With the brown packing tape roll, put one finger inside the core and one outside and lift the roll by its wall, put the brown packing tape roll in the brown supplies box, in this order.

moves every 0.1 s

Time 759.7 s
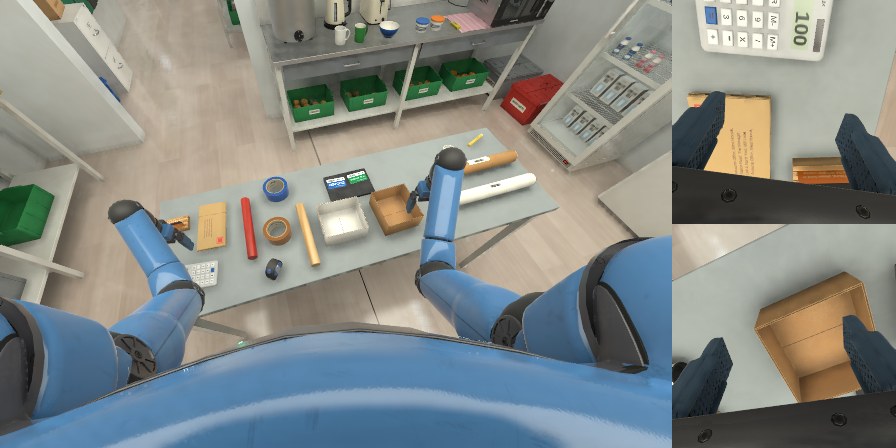C560 R577678366500600500400500493094e560643292 L358697339500600500400500493094e411639280

L500500500500500500460
L507496501500501500460
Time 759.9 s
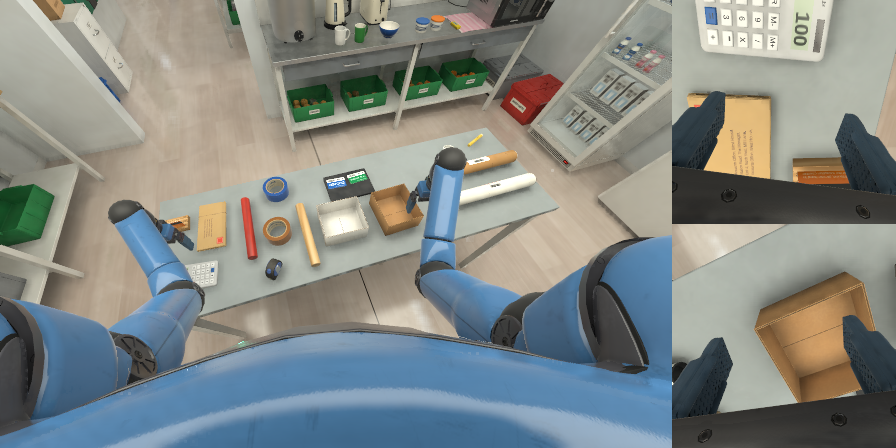C560 R577678366500600500400500493094e560643292 L358697339500600500400500493094e412639280

L517491504500503500460
L530488507500505500500
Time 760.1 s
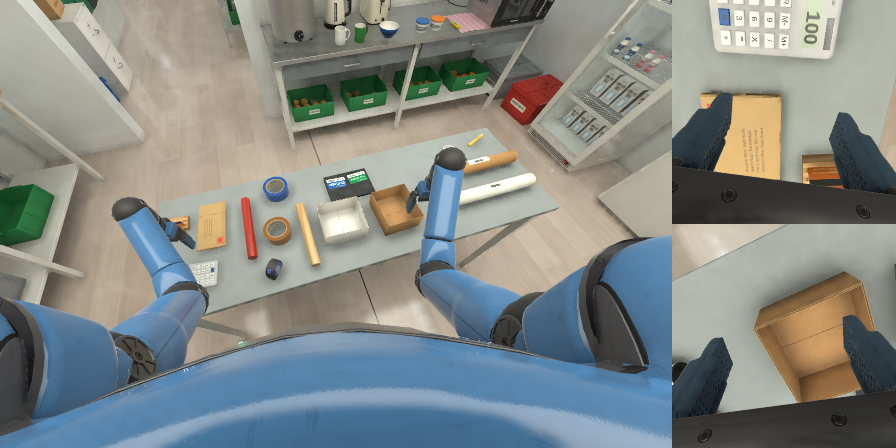C560 R577678366500600500400500493094e561643292 L363694341500600500400500496076e414640280

L542486510500507500469
L549486511500508500500
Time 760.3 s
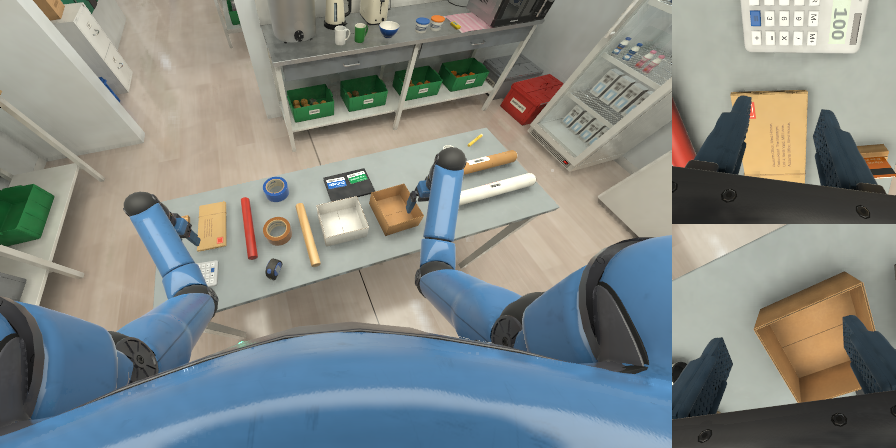C560 R577678366500600500400500493094e560643292 L373691343499600500400499502052e418642279

L551488511500509500500
L552491512500509499500
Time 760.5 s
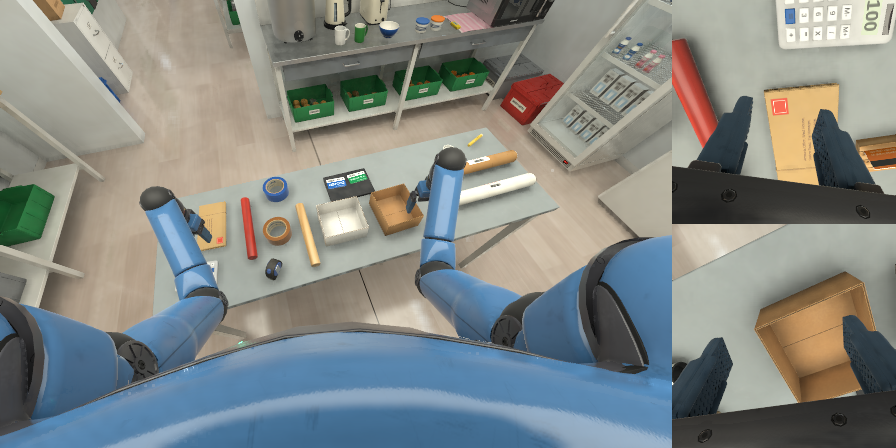C560 R577678366500600500400500493094e560643292 L384688345499600500400499508052e423644277

L552494512500508499500
L551496512500508499500
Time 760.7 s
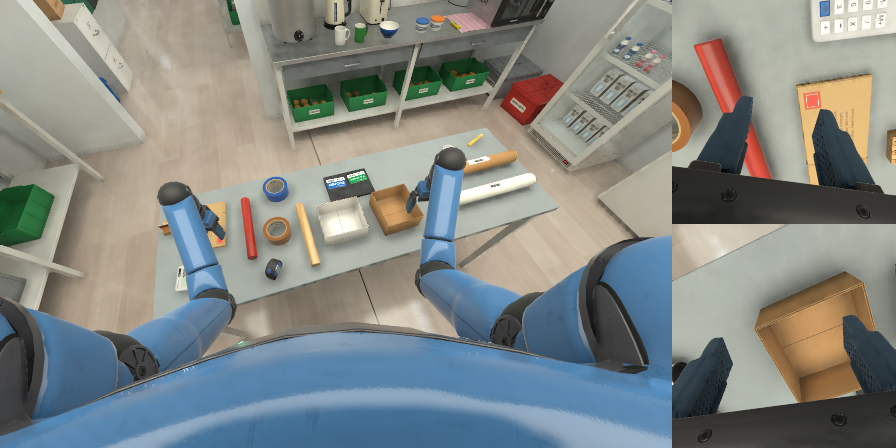C560 R577678366500600500400500493094e560643292 L396687348499600500401499514052e428645277

L551498512500509499500
L552499512500509500500
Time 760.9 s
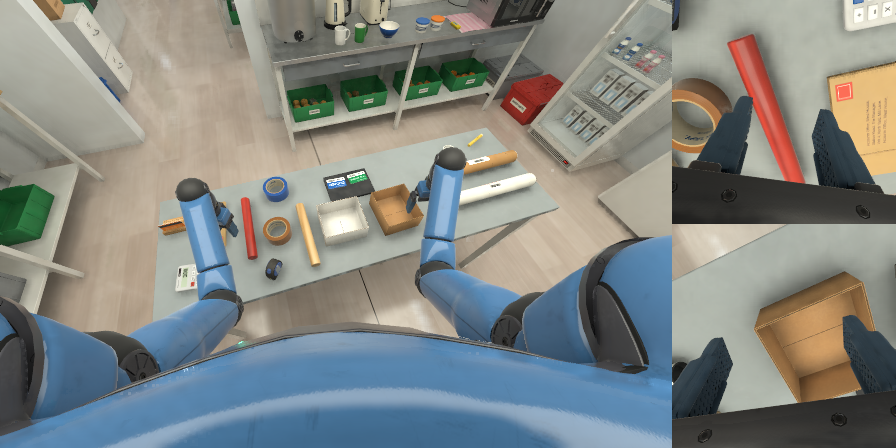C560 R577678366500600500400500493094e560643292 L408687351500600500402500521052e432646277

L553501512500508500500
L553503512500508499500
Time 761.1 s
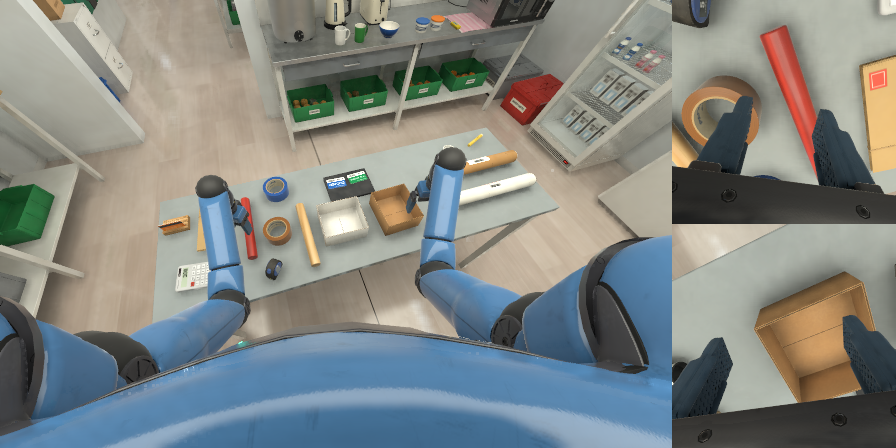C560 R577678366500600500400500493094e560643292 L419687353499600500404499527052e436646277

L552505512500509499500
L550508511500509499500
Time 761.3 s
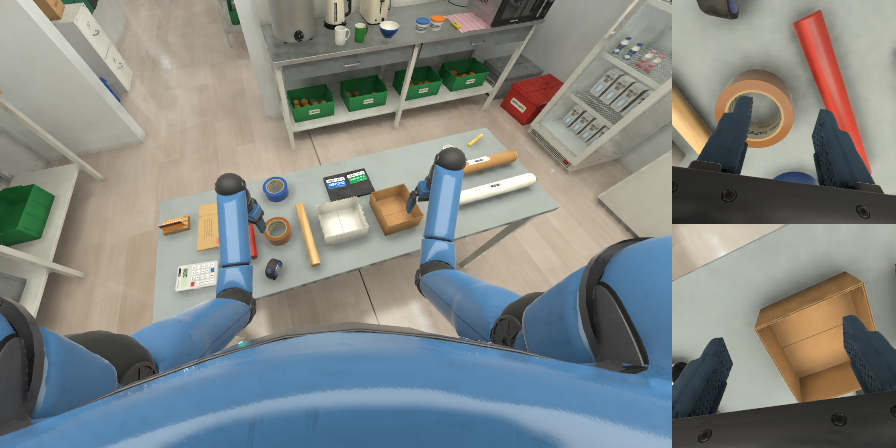C560 R577678366500600500400500493094e560643292 L431689356500600500406500534052e439646278

L549511511500508499500
L543512510500507500500
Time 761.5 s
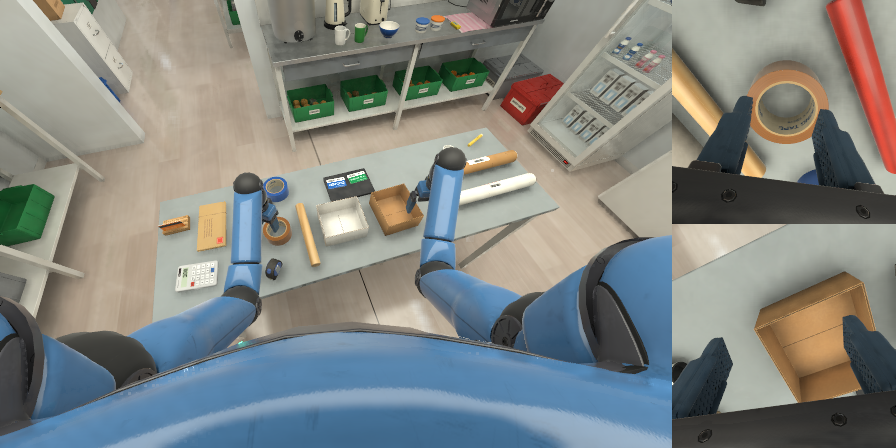C560 R577678366500600500400500493094e560643292 L442692358500600500408500540052e443646279

L533511508500506500500
L520507505
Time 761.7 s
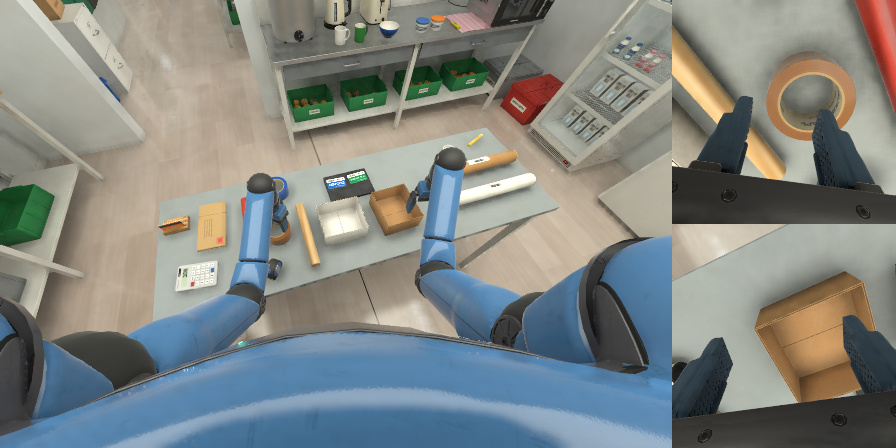C560 R577678366500600500400500493094e560643292 L448694359499600500410500543052e445645280

hold
hold
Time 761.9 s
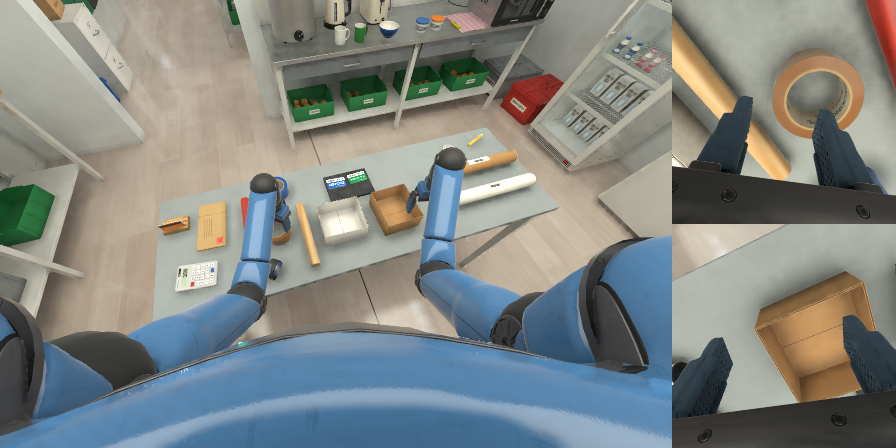C560 R577678366500600500400500493094e560643292 L449694359500600500410500543052e445645280

hold
hold
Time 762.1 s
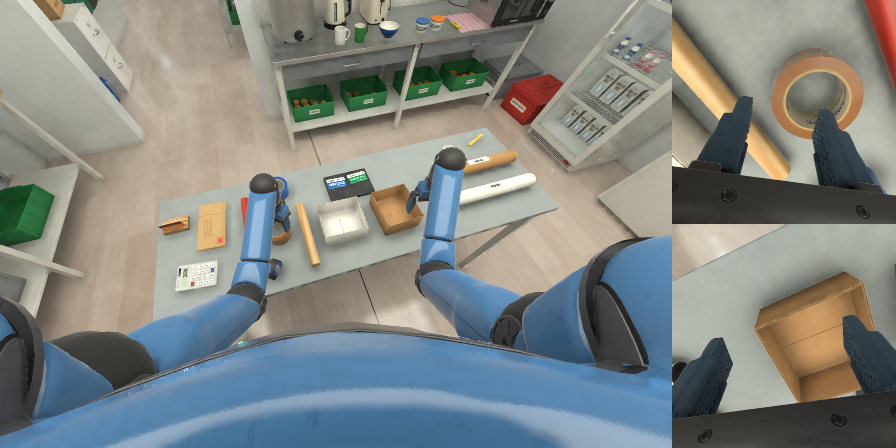C560 R577678366500600500400500493094e560643292 L449694359500600500410500543052e446645280

L501511503
L503523507500501500500
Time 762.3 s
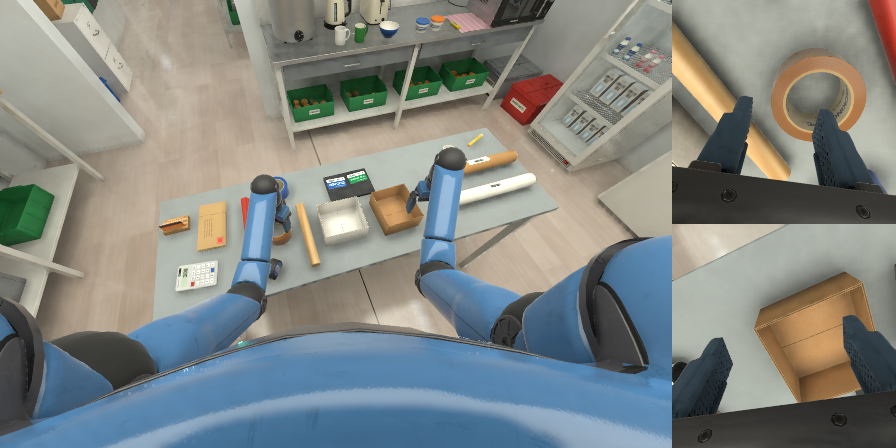C560 R577678366500600500400500493094e560643292 L449698361500600500410500543052e446645281

L503536508
L502544507
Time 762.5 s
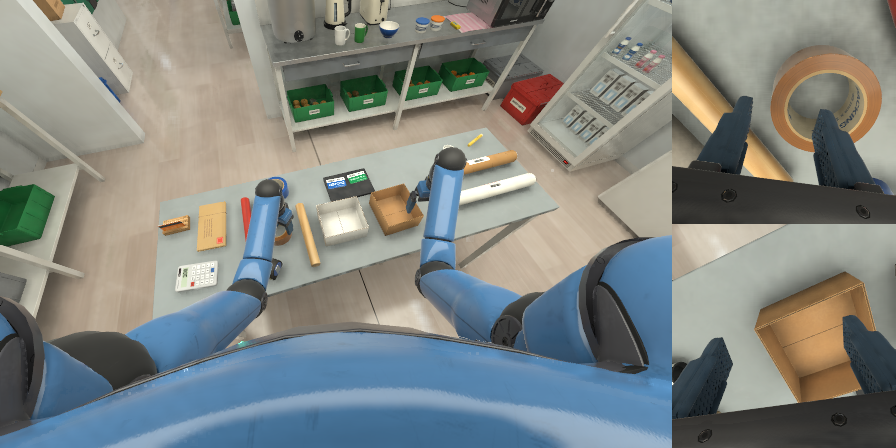C560 R577678366500600500400500493094e560643292 L449707362500600499410500544052e446644282

L501541504
L500532501
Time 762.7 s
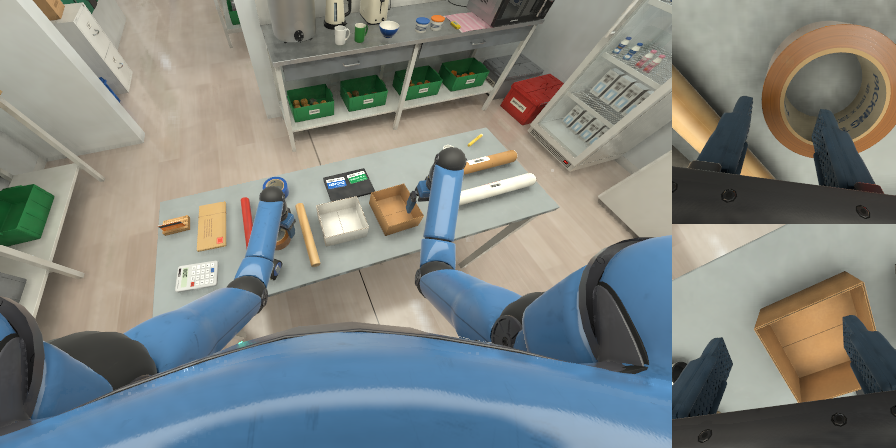C560 R577678366500600500400500493094e560643292 L450715363500600499410500544052e446644284

R500499499 L500522499
L500513499501500499460
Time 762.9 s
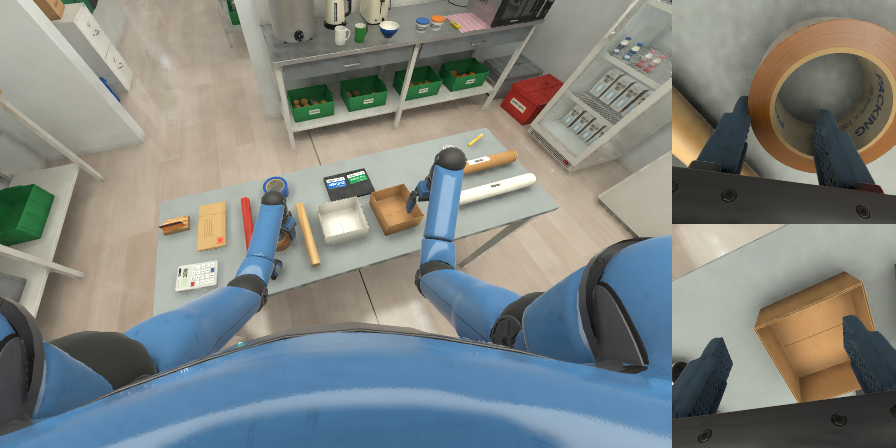C560 R577678366500600500400500493094e560643292 L450718363500600500410500544052e446643285

L500508500501500500460
L500509500500500500460
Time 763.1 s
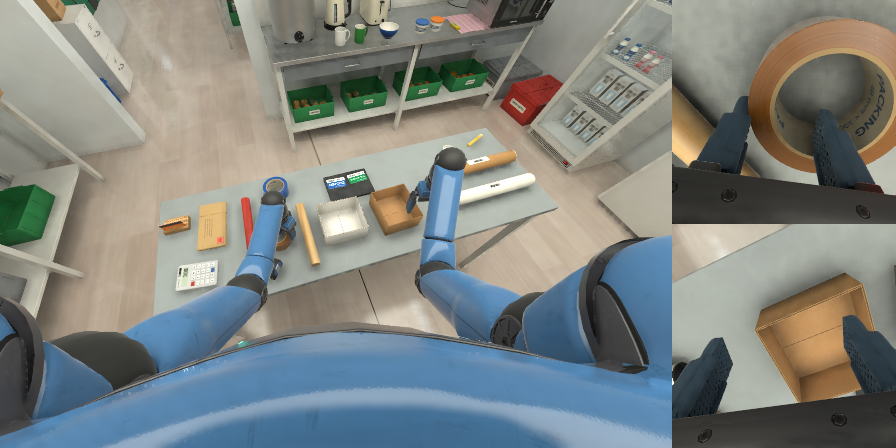C560 R577678367500600500400500493094e560643293 L450719364501600500410501544051e446643286

hold
L498509501501501501460
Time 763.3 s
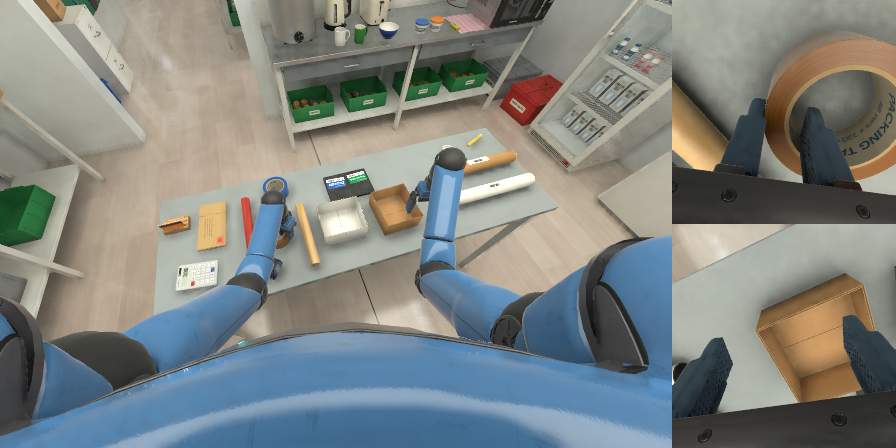C560 R577678367500600500400500493094e560643293 L450718364501600499410501543028e445643287

L498509501501501501468
hold
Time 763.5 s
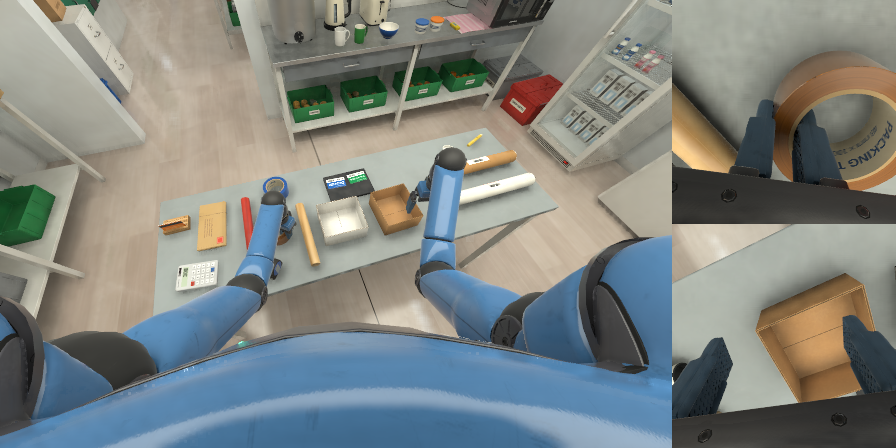C560 R577678367500600500400500493094e560643293 L450718364500600500410500543020e445643286

hold
hold
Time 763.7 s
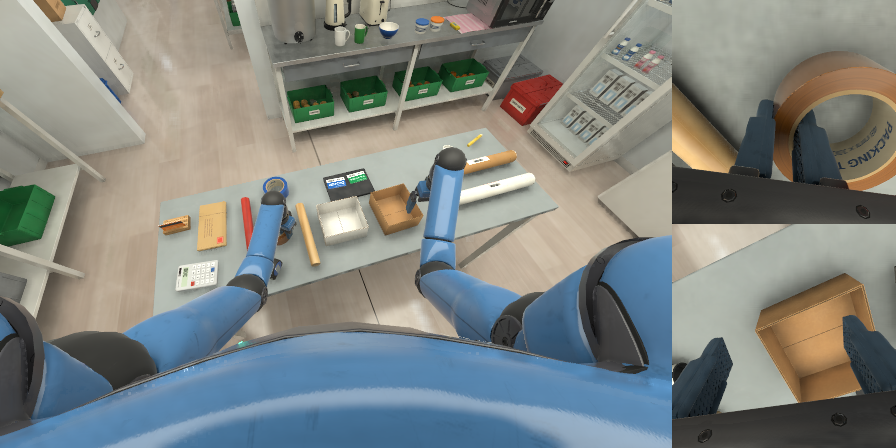C560 R577678367500600500400500493094e560643293 L450718364500600500410500543020e446643286

L499497500
L500485499
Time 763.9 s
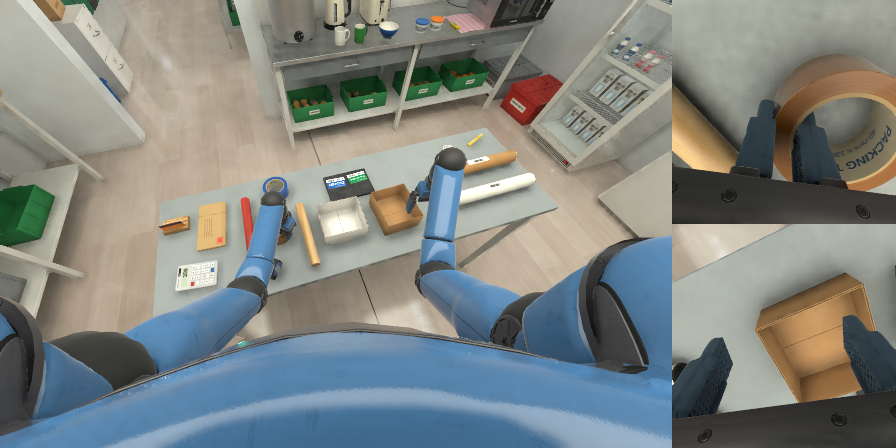C560 R577678366500600500400500493094e560643292 L450717362500600500410500544019e446643284

L500470501
L500461499500500501500
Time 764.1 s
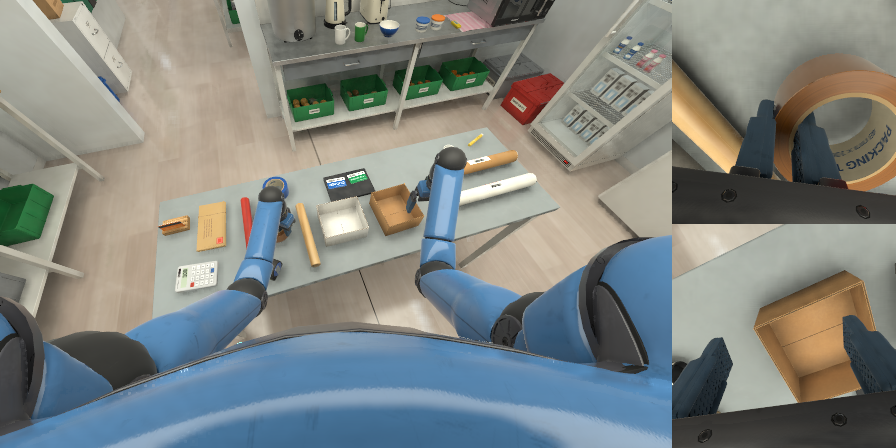C560 R577678366500600500400500493094e561643291 L450710362500600500410500544019e446644282

L500457498
L501457499
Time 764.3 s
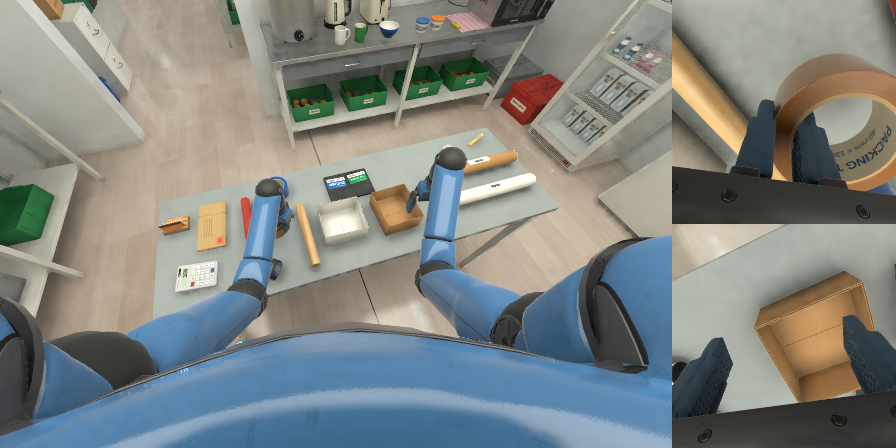C560 R577678366500600500400500493094e560643292 L450701362500600500410500544019e446645282

L500465500
L500476501
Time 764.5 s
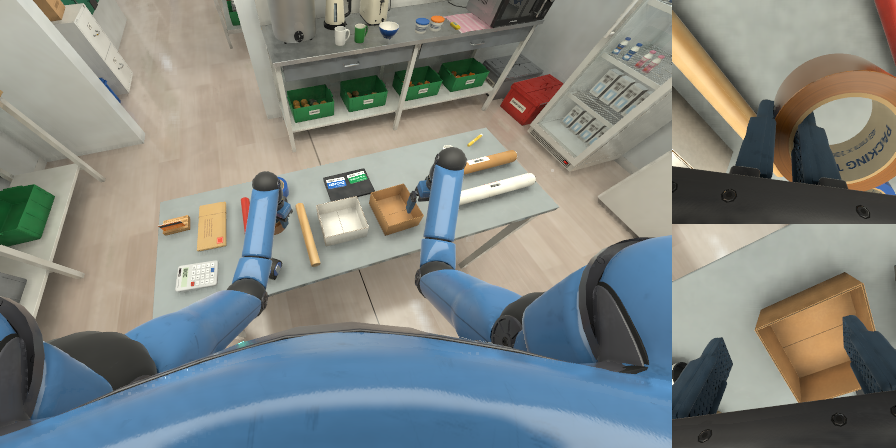C560 R577678367500600500400500493094e560643292 L450694362500600500410500544019e446644283

L500488501
hold
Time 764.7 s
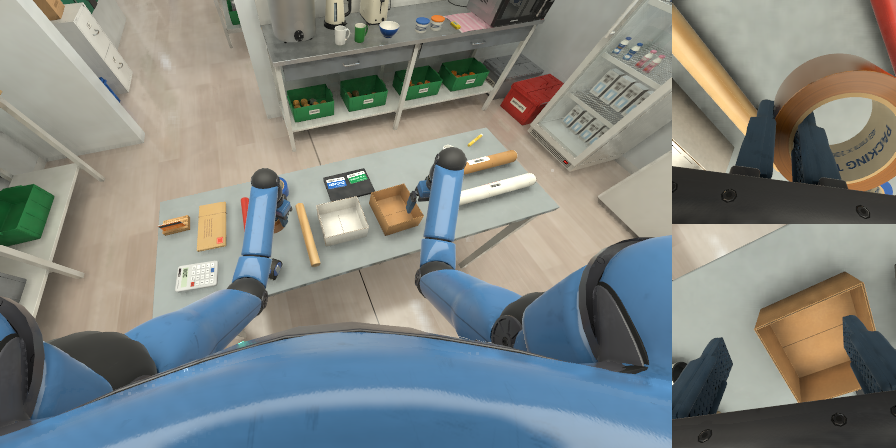C560 R577678366500600500400500493094e560643292 L450692362500600500410500544019e446644283

hold
hold
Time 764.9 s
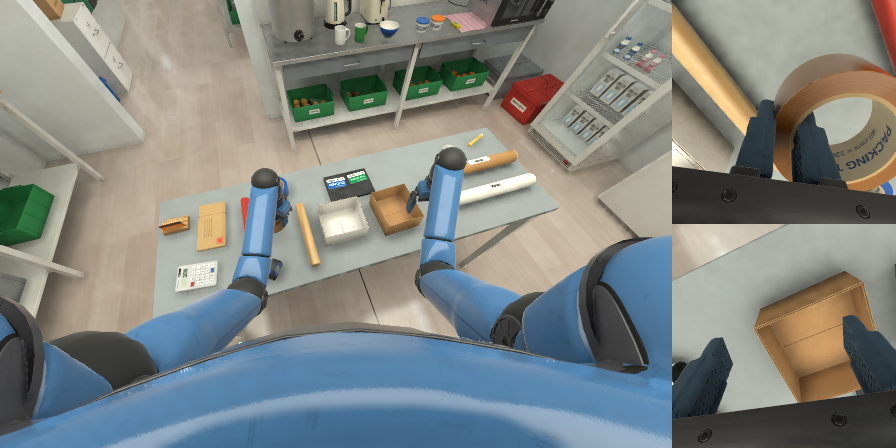C560 R577678366500600500400500493094e560643292 L450692362500600500410500544019e446644283

hold
hold
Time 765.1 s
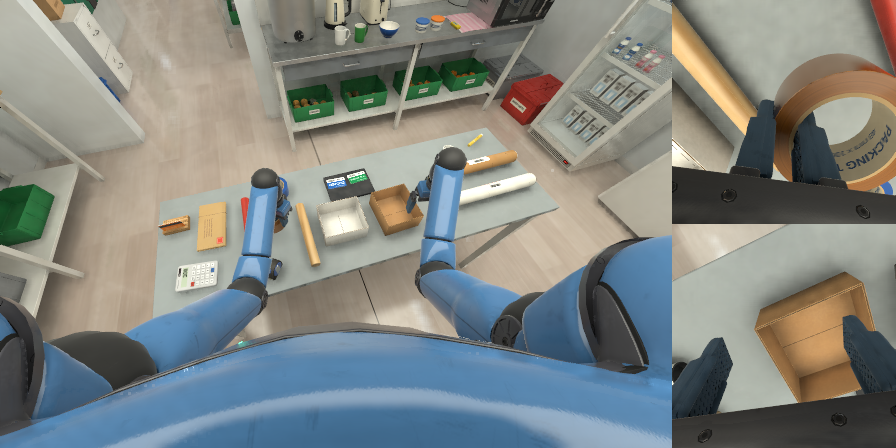C560 R577678366500600500400500493094e560643292 L450692362500600500410500544019e446644283

B501499497
B503497488
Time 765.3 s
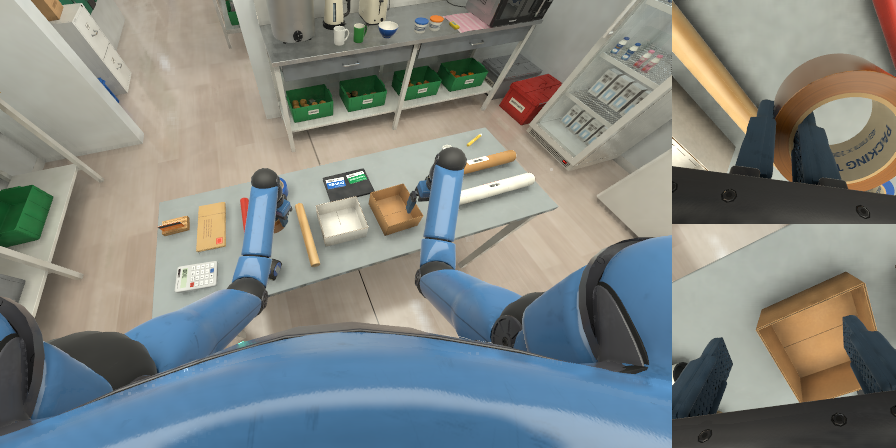C560 R577678366500600500400500493094e560643292 L450692362500600500410500544019e446644283

B506495474
B509492461
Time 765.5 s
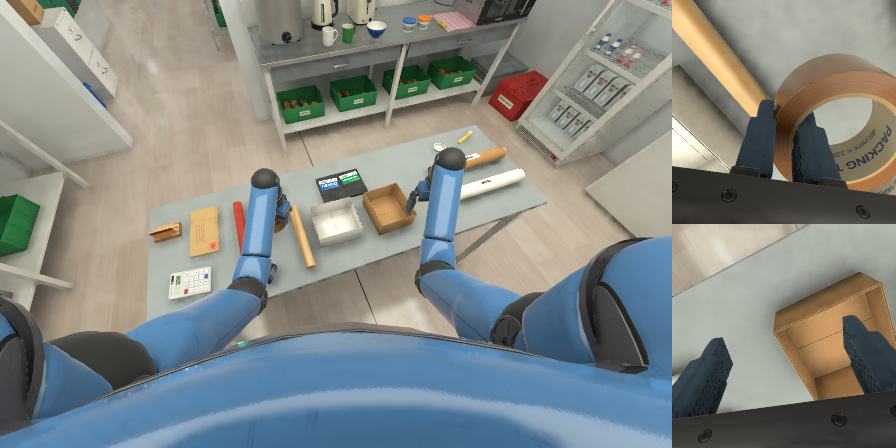C560 R577678367500600500400500493094e560643293 L451692363500600500410500544019e446644282

B512489451
B515487442
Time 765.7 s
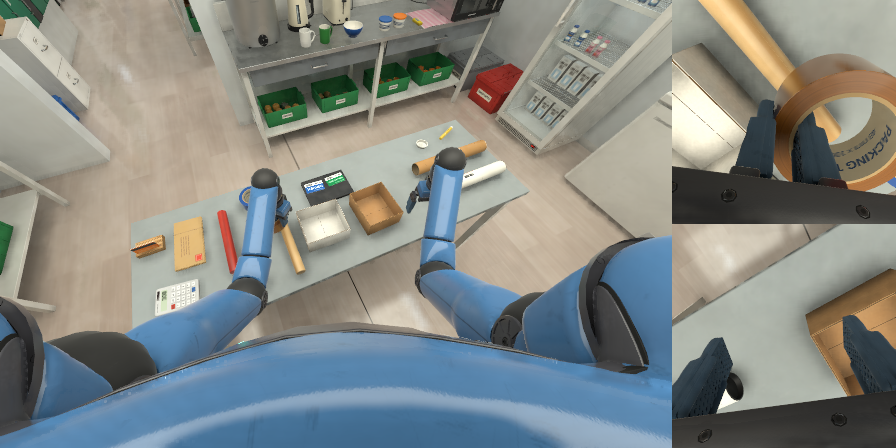C560 R577678366500600500400500493094e559643293 L450692362500600500410500544019e445644281

B516486434
B517485429
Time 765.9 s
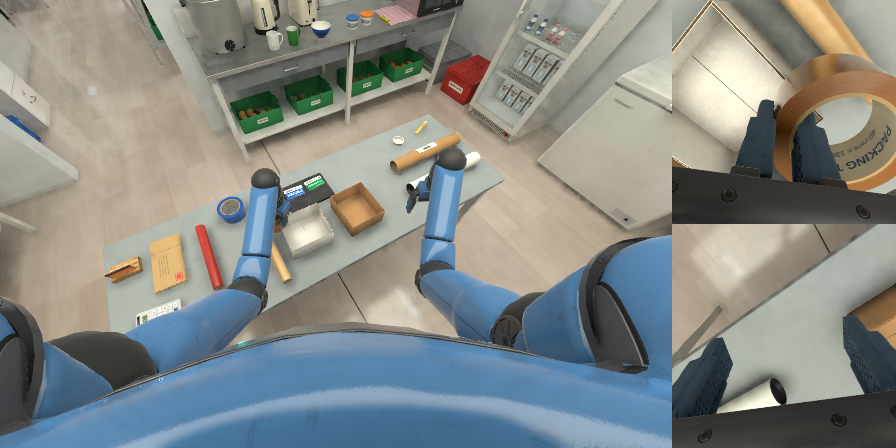C560 R577678366500600500400500493094e558643292 L450692362500600500410500544019e444644280

B517484427
B517484427
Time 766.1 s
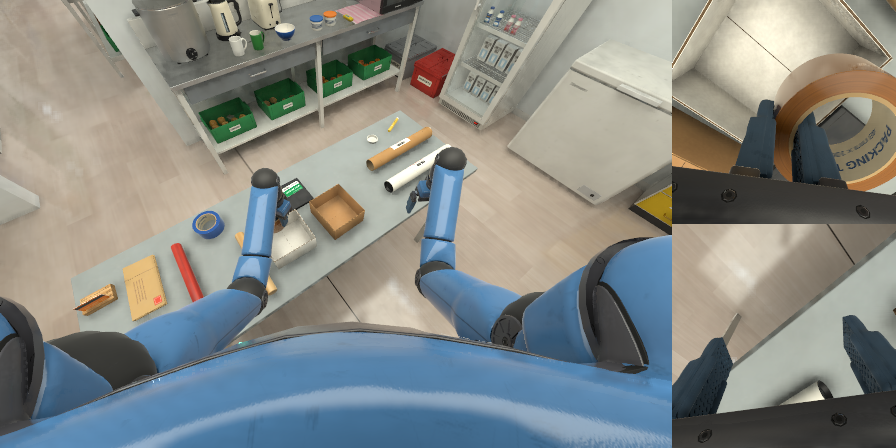C560 R577678366500600500400500493094e558643292 L450692362500600500410500544019e444644280

B516485430
B515486436
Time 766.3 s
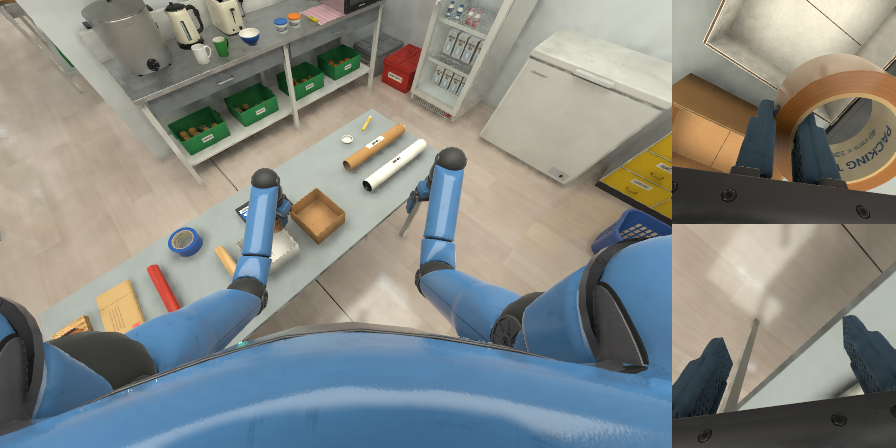C560 R577678366500600500400500493094e558643292 L450692362500600500410500544019e444644281

B513488445
B511490455
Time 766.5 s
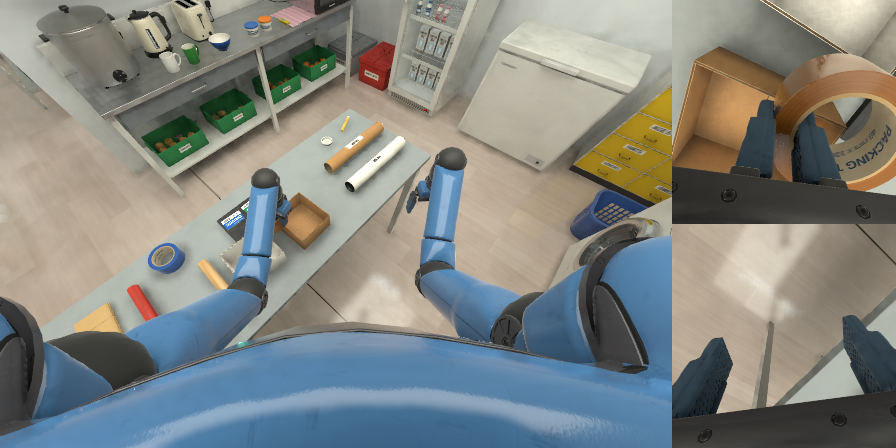C560 R576678366500600500400500493094e558643292 L450692362500600500410500544019e444644281

B508493466
B505496479
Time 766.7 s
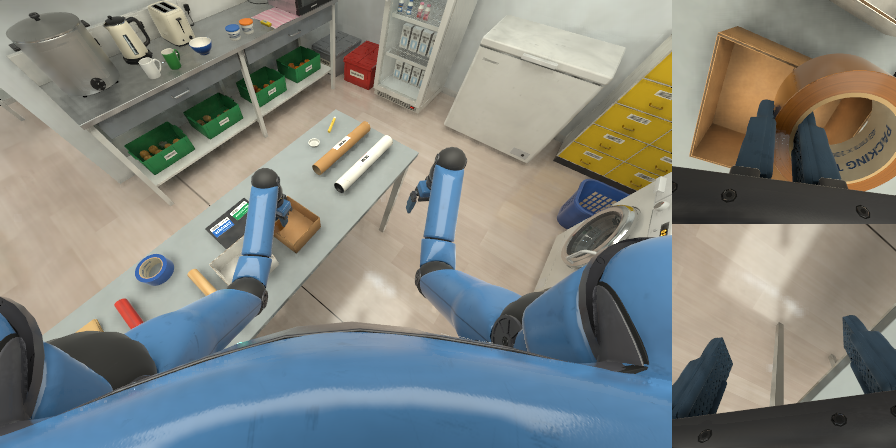C560 R576678366500600500400500493094e559643291 L450692362500600500410500544019e445644282

B502499492
hold
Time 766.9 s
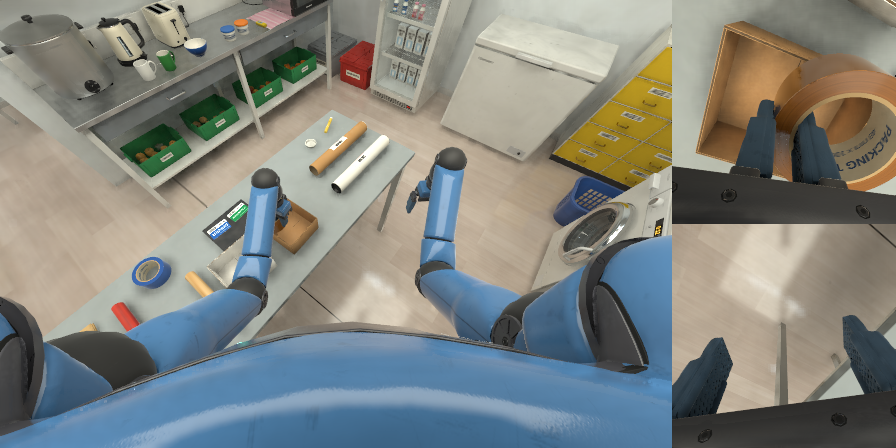C560 R577678366500600500400500493094e560643292 L450692362500600500410500544019e446644283

hold
hold
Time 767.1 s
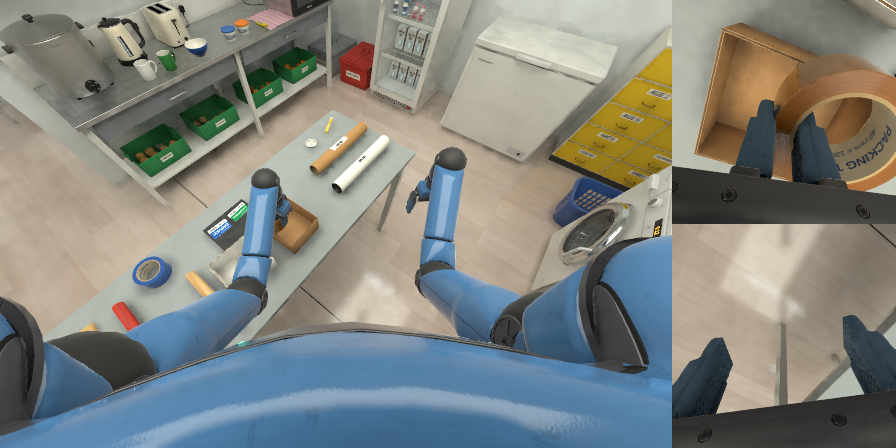C560 R577678366500600500400500493094e561643292 L450692362500600500410500544019e447644283

hold
hold
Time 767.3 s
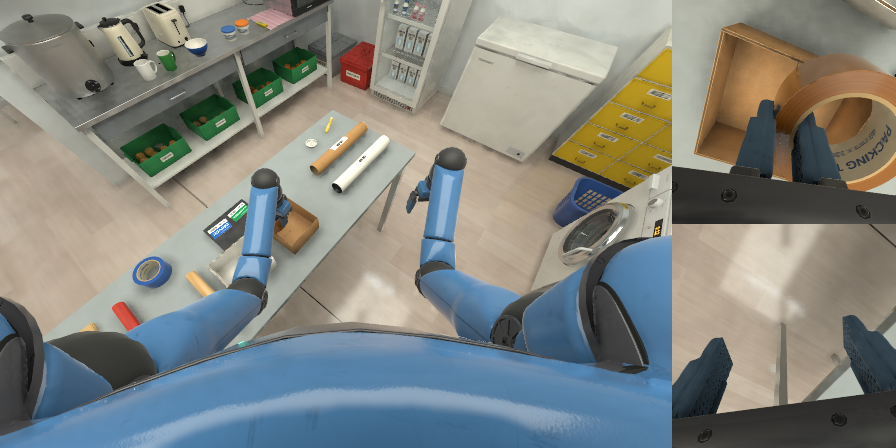C560 R577678366500600500400500493094e561643292 L450692362500600500410500544019e446644283

L512497507
L521497514
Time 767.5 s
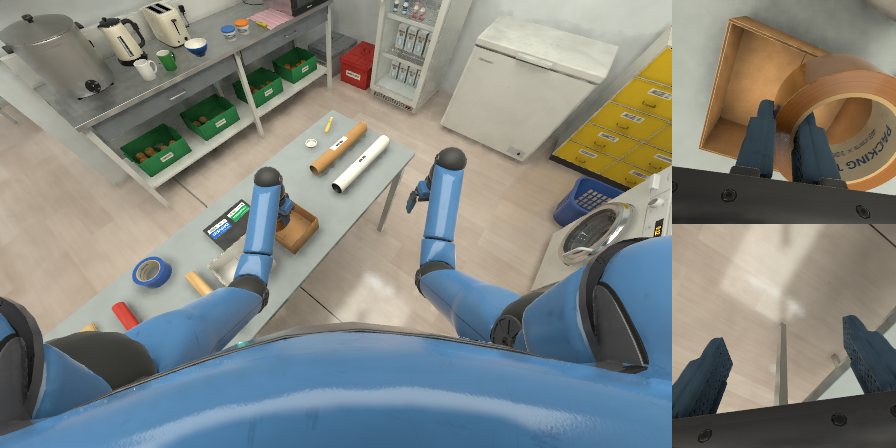C560 R577678366500600500400500493094e560643292 L453692364500600500410500544019e447643284

L522505515
L518517512
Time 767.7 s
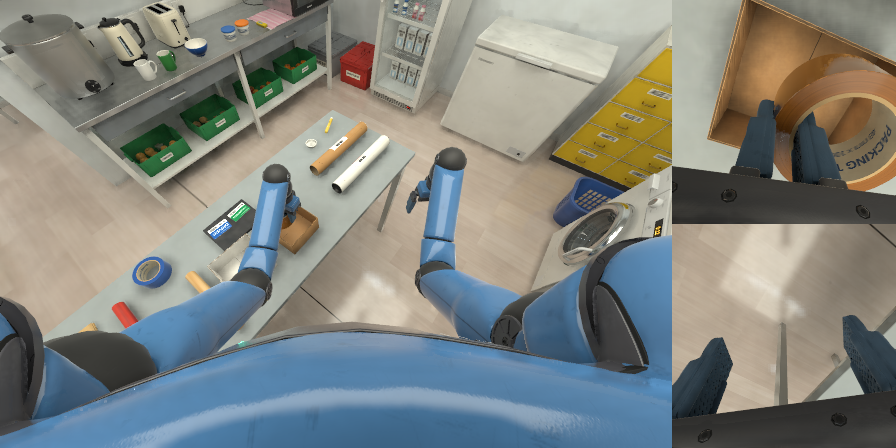C560 R577678366500600500400500493094e560643292 L458694368500600500410500544019e449641288

L512533509
L507545504
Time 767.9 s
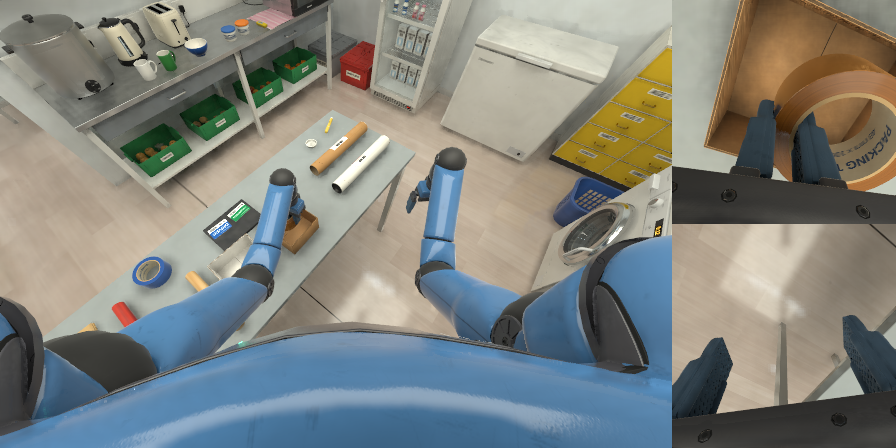C560 R577678366500600500400500493094e560643292 L460703369500600499410500544019e450640290

L503542501
L500533500
